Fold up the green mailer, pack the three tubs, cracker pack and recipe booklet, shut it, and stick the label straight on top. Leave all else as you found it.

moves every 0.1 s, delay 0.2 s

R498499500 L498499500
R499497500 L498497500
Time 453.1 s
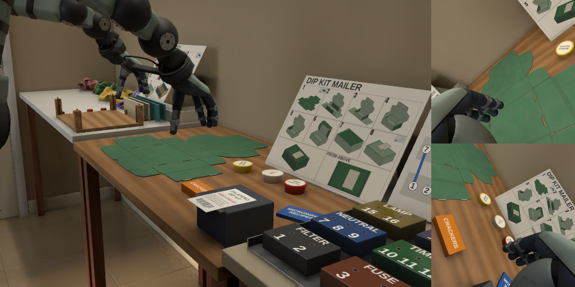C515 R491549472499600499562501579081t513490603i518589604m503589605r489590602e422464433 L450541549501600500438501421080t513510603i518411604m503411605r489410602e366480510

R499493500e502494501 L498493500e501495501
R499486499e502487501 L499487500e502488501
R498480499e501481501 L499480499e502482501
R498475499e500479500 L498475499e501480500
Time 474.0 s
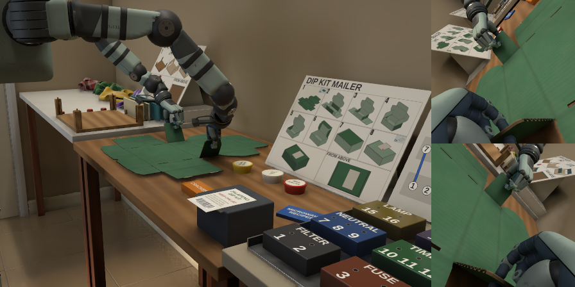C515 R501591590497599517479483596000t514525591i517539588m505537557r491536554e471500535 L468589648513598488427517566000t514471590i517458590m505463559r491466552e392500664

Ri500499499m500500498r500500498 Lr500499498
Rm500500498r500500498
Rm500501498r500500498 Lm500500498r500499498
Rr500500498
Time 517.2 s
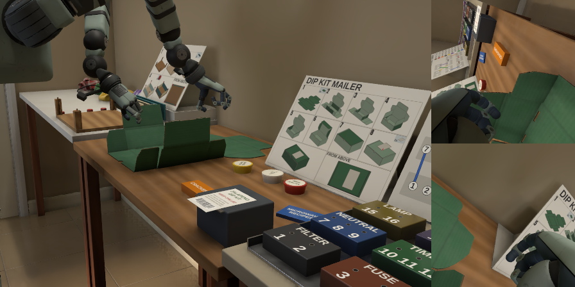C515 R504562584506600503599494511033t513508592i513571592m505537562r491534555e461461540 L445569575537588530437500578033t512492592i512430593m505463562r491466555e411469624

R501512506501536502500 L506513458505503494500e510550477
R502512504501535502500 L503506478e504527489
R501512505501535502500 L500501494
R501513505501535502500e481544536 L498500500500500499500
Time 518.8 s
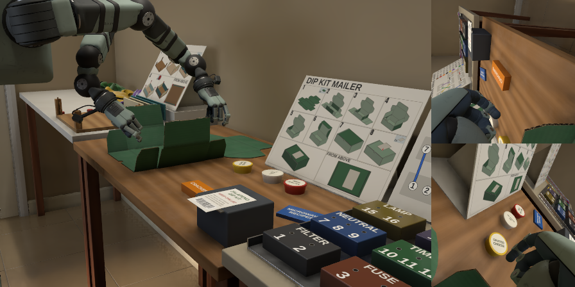C515 R506573589502600502558500419033t513508592i513571592m505537562r491534555e450490570 L449575553548581535441500581033t512492592i512430593m505463562r491466555e418493611

Lt501500502i500498503m500500502
Lt501504508i501493509m499499514r500501508
Lt502511511i502486511m498484533r499494529
Lt499516509i504486508m498456539r498473544
Lt500513504i505489503m499453529r498450538
Lt500508501m500463512r499452520
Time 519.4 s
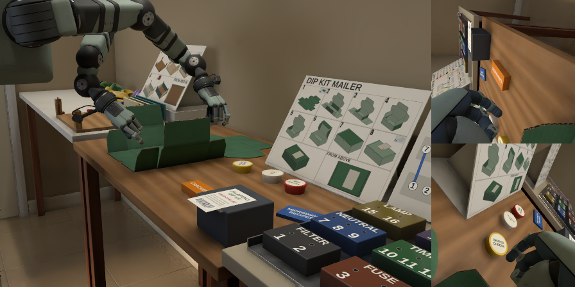C515 R506573589502600502558500419033t513508592i513571592m505537562r491534555e450490570 L449575553547581535441500581042t514497599i513422601m505463577r492468565e418494611

Lt500503500m500481501r500467504
Lm500491499r500485499
Lr500493499
Rt500499502i500501503m500500502
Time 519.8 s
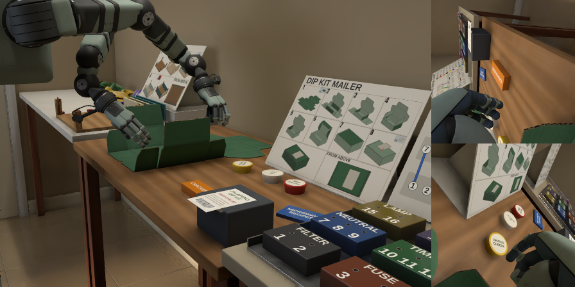C515 R506573589502600502558500419033t513508592i513571592m505537562r491534555e450490570 L449575553547581535441500581080t513510603i518410604m503415606r490417603e418494611

Rt501495508i501507509m500502516r500499508
Rt501489512i503513512m499514533r499506530
Rt499484509i503515508m498541539r498533546
Rt499487505i504511503m499550528r498549539
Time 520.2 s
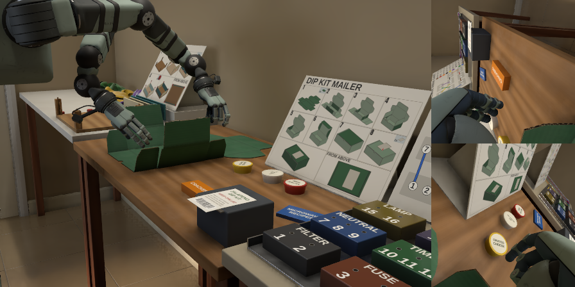C515 R506573589502600502558500419036t513507594i513573596m505536566r491533557e450490570 L449575553548581535441500581080t513510603i518410604m503410605r489410602e418494611

Rt500492500r499546519
Rt500497500i502501500m500520501r500530502
Rm500507499r500515498
R498500499t499502501i500499501m500500499r500503499 Li500501500m500501500r500501500
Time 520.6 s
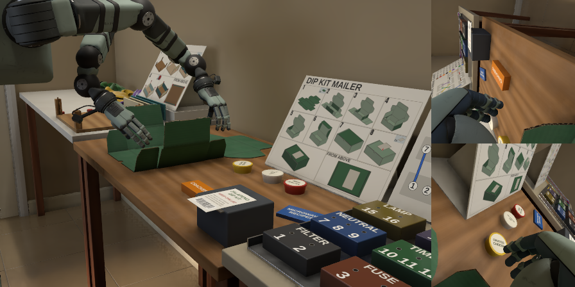C515 R506573589502600502558500419081t513490603i517590604m503582606r489575604e450490570 L449575553548581535441500581080t513510603i518410604m503410605r489410602e418494611

R499507499t499506501i500496501m500495500r500495499 L503506502t500496501i500504501m500505500r500504500e500507507
R499518499t500509501i500492501m500491500r500490500 L508516506t500493501i500508501m500508500r500508500e500514513
R499524499t500511501i500490501m500489501r500489500 L511522509t500490501i500510501m500510500r500510500e498518516
R499525499t500509500i500492499m500488500r500489500 L512522509500501500500t499489500i500511500m500511500r500511500e499517516
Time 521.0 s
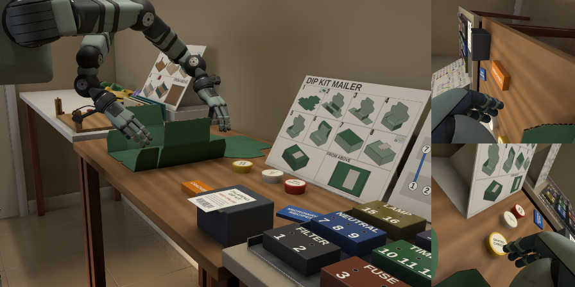C515 R506574589503600502558500419081t512491604i517588605m503587605r489585603e450491570 L449576553548581535442500581080t513510604i518412604m503412605r490412603e418495612

R499525499500501499500m500488500r500489500 L512522509t499489500i500510500m500511500r500511500e498517515
R499524499t500503499i500495499m500489500r500494500 L511521508t499489500i500511500m500512500r500511500e498515511
R499515499t500503498i500494500m500495500r500495500 L507514505t500498500i500502500m500501500r500506500e498511507
Rt500506499m500496500r500497500 Lt501488500i500507500m500503500r500506500e499505503
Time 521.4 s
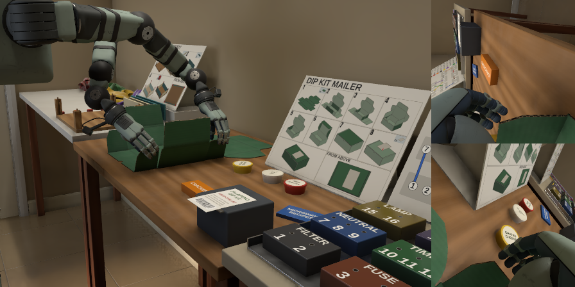C515 R506585588503600502558500418058t512504606i517575606m503573605r489572602e449501571 L455586557548581535442499581059t513497605i518425605m503424605r490424603e417503618

Rt500504500i500496500 L499500500t500499500i500502500m500502500r500501500
Rt500505500i500496500 Lt500497500i500505500m500505500r500503500
Rt500502500i500499500 Lt500499500i500501500m500501500
R498499499t501511499i500495499m500497499 Lt501486498i500508499m500503499
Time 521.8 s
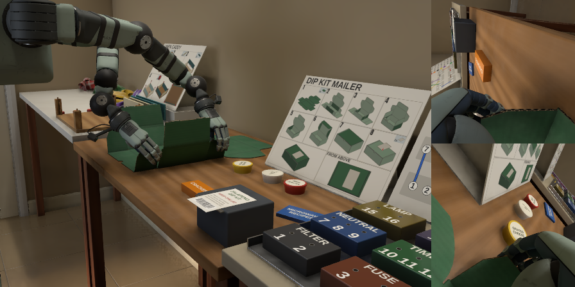C515 R507589589503600502558500418047t512508604i517569606m503566605r490567602e448506572 L457590558548581535442499582044t513488605i518432605m503430605r490432603e417505619

Rt500501500i500498500m500500499 Lt500499500i500501500m500502500
R498499498t500504500i500497500m500499500
Rt500498500i501500500m500502500
R498498498t500499500m500501501 Lt500503500
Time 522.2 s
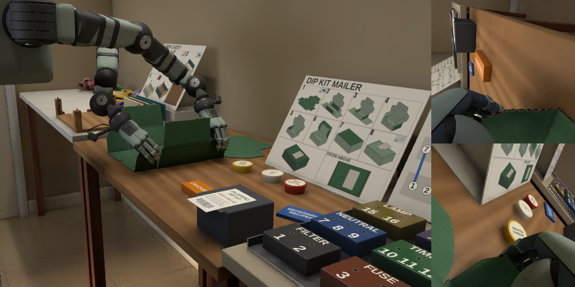C515 R507589589503600502558500418037t513515604i517565605m503564605r490567602e448506572 L457590558548581534442499582033t513481604i518437605m504433605r490434603e417505619

Ri500501500
hold
Rt500503500i500498500m500497500r500497500 L498499500t500497500i500503500m500503500r500503500
R497499501t500505500i500495500m500494500r500495500 L498499502t500495500i500505500m500505500r500506500e499501504
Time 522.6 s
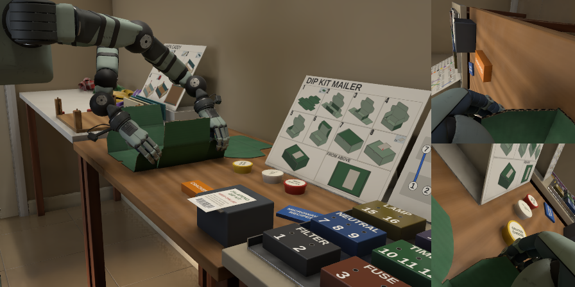C515 R507589588503600502558500418040t513513604i518565605m503566605r490567602e448505572 L457590558548581534442500582040t513487605i518435605m504434605r490434603e417505619

R496498502r500495500 L497498503t500495500i500505500m500505500e498504509
R495498503t500504500i500495500m500495500r500494500 L497498503t500495500i500505500m500505500r500506500e497506509
R495497503t500504500i500495500m500494500r500494500 L496499503t500496500i500505500m500505500r500506500e498504508
R496498503i500495500m500494500r500494500 L497499503t500496500i500505500m500505500r500506500e498502505
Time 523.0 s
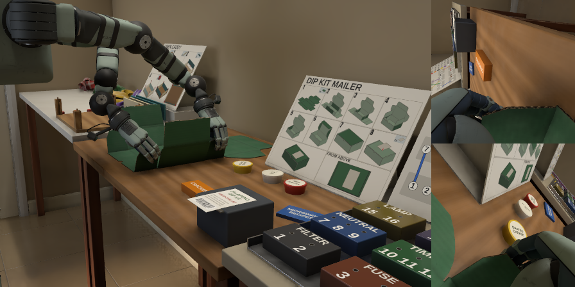C515 R506589589503600502558500418031t513517604i518561605m503561606r490562602e448506572 L457589559548581534442500582031t513483605i518439605m504439605r490439603e416506621

R497498502t500504500i500495500m500494500r500494500 L497498502t500496500i500505500m500505500r500506499
Rt500504500i500495500m500494500r500494500 L497498502t500495500i500505500m500505500r500506499
R498498499t500504500i500495500m500494500r500494500 L497498503t500495500i500505500m500505500r500506500
Rt500504500i500495500m500494499r500494500 L498499502t500495500i500506500m500505500r500505500
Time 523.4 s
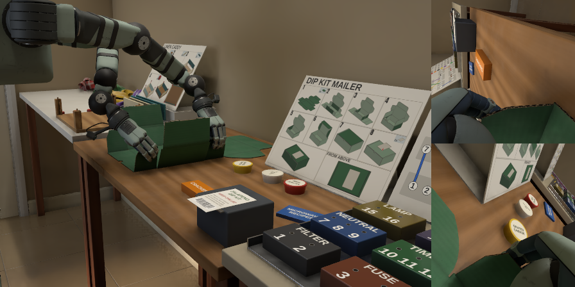C515 R505588591503600502558500418021t513521604i518555605m504554606r490555603e446507573 L456589560548581534442499582021t513478605i518445605m504445605r490446602e416507623

Rt500504500i500495500m500494499r500494500 Lt500495500i500506500m500505500r500505500
Rt500504500i500495500m500494500r500494500 Lt500495500i500506500m500505500r500506500
Rt500504500i500495500m500495500r500494499 Lt500495500i500506500m500505500r500505500
Rt499505500i500495500m500495500 Lt500495500i500506500m500505500r500505500
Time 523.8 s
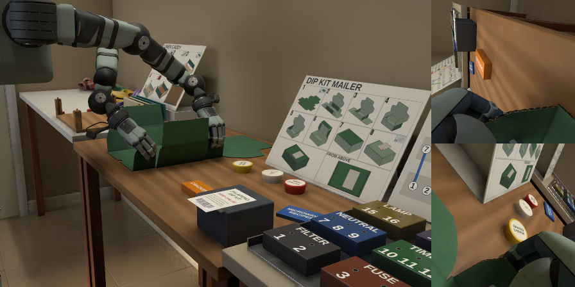C515 R505588591503600502558500418010t513526604i518550605m503547605r490548603e446507573 L455589561548581534442500582009t513473605i518452606m504450605r490452602e416507624

Rt499505500i500494500 Lt500499500m500505500r500500499
Rt500505500 Lt501489496i499506497m500502498r500503499
Rt500504499i500497499m500498499r500498500 Lt502477490i499511494m500504497r501505498
Rt502516494i499491496m500495497r500495500 Lt504468483i499515491m500507495r501505498
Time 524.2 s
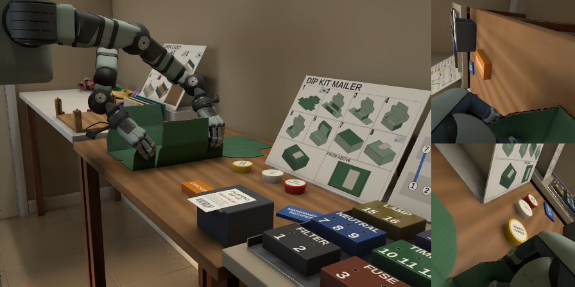C515 R505588591503600502558500418001t512530605i518544606m503543606r489543602e446507573 L455589561548581534442499582001t513471605i518458605m504456606r489454603e416507624

Rt503526487i498485492m501492495 Lr501506498
R498499498t504532483i498484491m501491495 Lt504468484i498517491m501508497
Rt504532483m501490496r501495497
Ri497483491m500490495r502493497 Lt504470484
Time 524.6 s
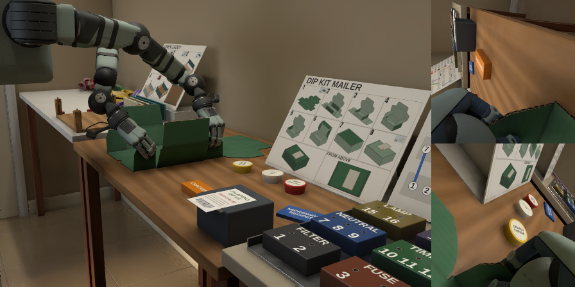C515 R505588591503600502558500418000t513531604i518541605m504541605r489541603e446507573 L455589561548581534442499582000t512468604i517459605m503457604r490456602e416507624

Li498519490
Le496511509
L499500499e490527519
L499500499499500500500e484537522
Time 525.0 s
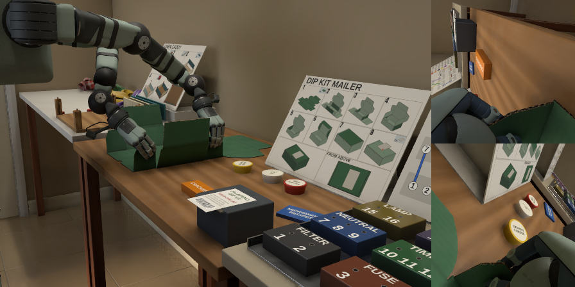C515 R505588591503600502558500419000t512532604i518542605m502541605r489540603e446506573 L455589561548581534442499582000t513468604i518459605m505457605r489456603e416507624

Le482538520
Le480538516
Le478537512
L499499499500500499500e477536509
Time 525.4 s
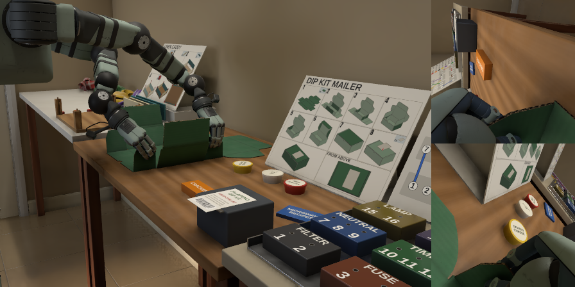C515 R505588591503600502558500419000t512532604i518541605m502541605r489540603e446506573 L455589561548581534442500582000t513468604i518459605m505457605r489456603e410520632

Le477534505
Ri498484492r502493496 Le476533502
R497498497 L501498502e482522501
R494496496501501499500 L506496505e495504503
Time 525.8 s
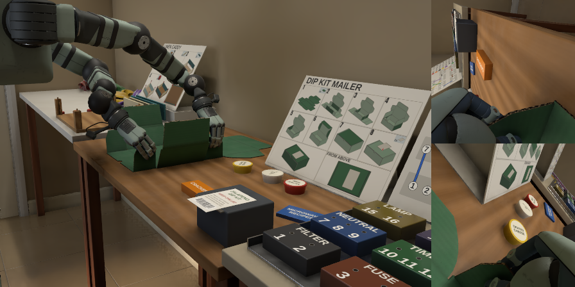C515 R505588591503600502558500419000t512532604i518541605m502541605r489540603e446506573 L455589561548581534442500582000t513468604i518459605m505457605r489456603e401536636

R491494494501501498500 L511494508t504470484m499507496r501506497e503493504
R489493493502501497500 L515494510
R486494492502500497500 L518496512
R484495491502500497500 L520498514
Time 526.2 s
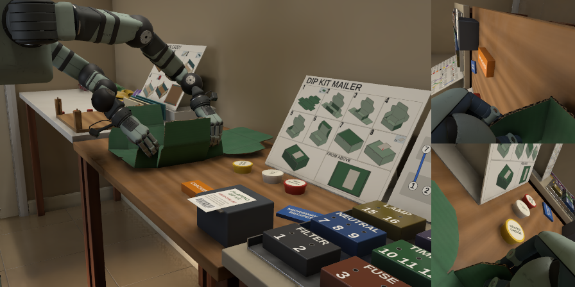C515 R504587590506600504558500418000t514532604i518541605m502541605r490540603e449502572 L458587563548581533443500582000t513468604i518459605m504457605r490456603e397540636

R483497490503500497500 L520500514
R483499490503501497500t500531484m503489494 L520505514e502496502
R483501490502501498500 L518509513e501498501
R483504490502500498500 L516511512e502498500
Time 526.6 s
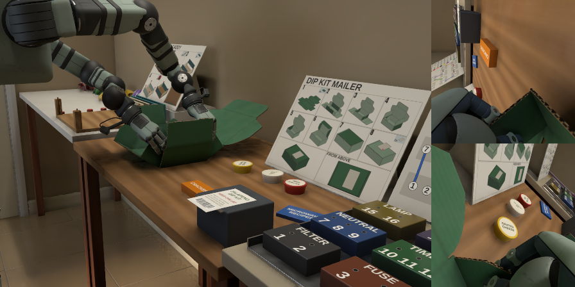C515 R499584587512599509558500419000t516532604i519542605m502541605r490540603e453492567 L465587567548581533443500582000t515468604i518459605m502458605r490458602e398538637

R485507490502500498500e501497498 L512512510t502470484r500504498e502498500
R485510491501500499500 L509511508e501499499
R486512492501500499500t498530484m502489493 L505507505502500499500
R488513493501500499500 L502503502502500498500
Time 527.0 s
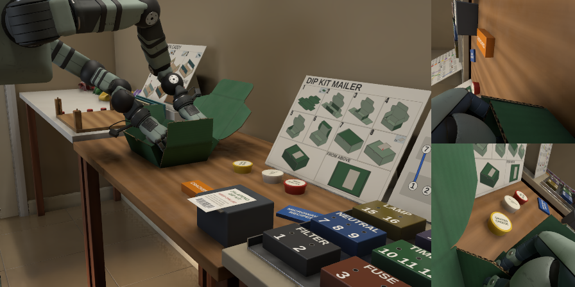C515 R494585584518598512558500419000t516532604i519542605m503541606r490540603e455488565 L470590570548581533442501582000t514468604i518459605m502458605r489458602e398537637

R490513493502500499500 L499501501502500498500
R490513493503501498500 L497499500502499498500
R491513494503501498500 L496498499502499498500
R491512494502500498500 L496497498t501470484i497520489r501503499e498504500
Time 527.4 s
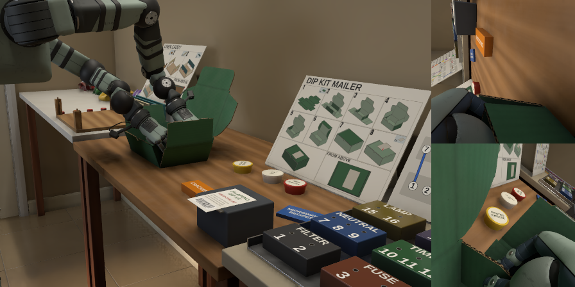C515 R491587582523596516558499419000t515532604i518542605m503541606r490540603e455488565 L470590570550580535443500582000t514468604i518459605m502458605r489458602e398537637

R492511495502500499500 L496497497e496507499
R492511495502500499500 L496497497e495507499
R494509496501500499500 L497498498e497504499
Rt497530484r501493496 L498499498e499502500
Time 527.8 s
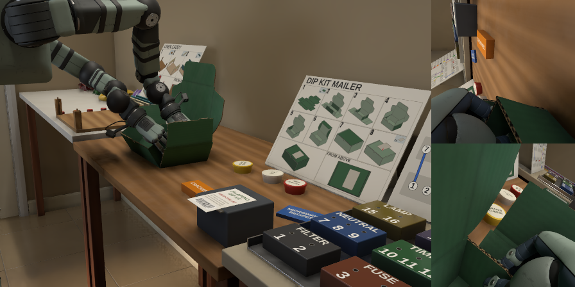C515 R488589581527594520558500419000t515532604i518542605m503541606r490540603e456489564 L468588569551578536442500582000t514468604i518459605m502458604r489459601e397538638

L499499499
hold
hold
hold
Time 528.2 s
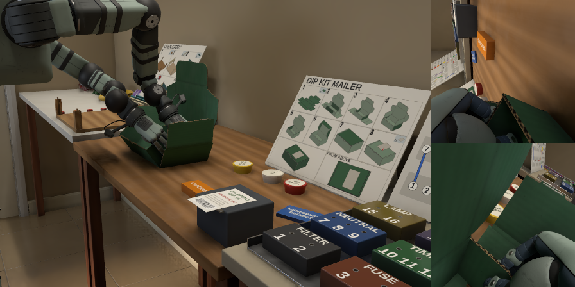C515 R487590580529594520558500419000t514532604i518542605m503541606r490540602e455490565 L467588569551578536442500581000t514468604i518459605m503458604r489459601e397539637

hold
L501500499
Rm502488492
Lt500470484m501505498
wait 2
Lt499484494i498511495m501503499r500501500
Lt501500500i500501500m500500499r500501500
Rt496530484i498485493m502487492 Lt500501500i501499500m500499500r500499500
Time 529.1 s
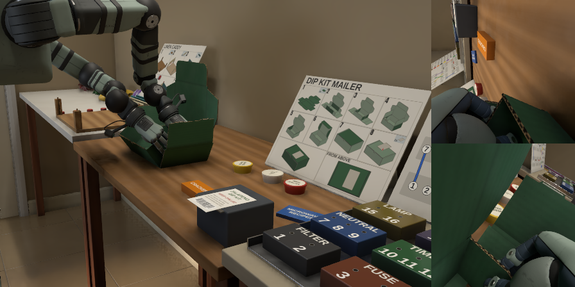C515 R487590580529594520558500419000t514532604i518542605m503541606r490539602e455490565 L467588569551578536442500581000t514468604i518459605m503458604r489459602e397539637

hold
Lt500500499i501499500m500499500r500498500
Rm501488492r501493495 L500500500i500499500m500498500r500498500
Lt499504499i500493500m499494499r500495500
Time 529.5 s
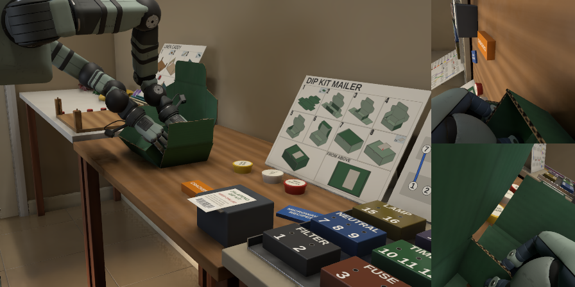C515 R487590580529594520558500419000t513532604i517542605m503541606r490540602e455490565 L467588569551578536442500581001t514471605i518457606m503457604r489458602e397539637

Lt499508500i500487500m500490501r500493499
Lt499510500i500486499m500488501r500490500
Rm500489493r502494497 Lt499511500i500487499m501487501r500487501
Lt499511500i500489500m501488501r500485501
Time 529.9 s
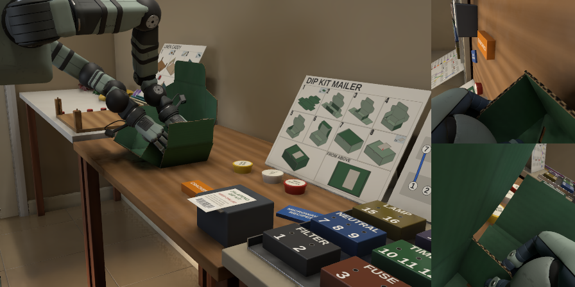C515 R487590580529594520558500419000t513532604i516542605m504541606r489539601e455490565 L468588569551578536442500581013t513475604i518449606m502450604r489452601e397539637

Lt500511500i500489500m501488500
Lt500507500r500490500
Rm499490494r502493496 Lm500495500
Lt500501500r500496500
